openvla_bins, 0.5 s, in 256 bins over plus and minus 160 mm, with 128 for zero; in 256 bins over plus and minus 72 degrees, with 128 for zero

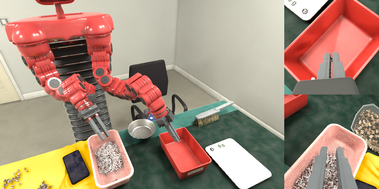R -156 173 690, 58 80 -11, -63 35 -69, 16. L 153 196 741, 51 82 25, -42 50 -76, 3. Camera 668, -4 -85 -53

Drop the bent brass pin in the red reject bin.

128 128 128 128 128 128 49 130 155 147 129 128 128 57
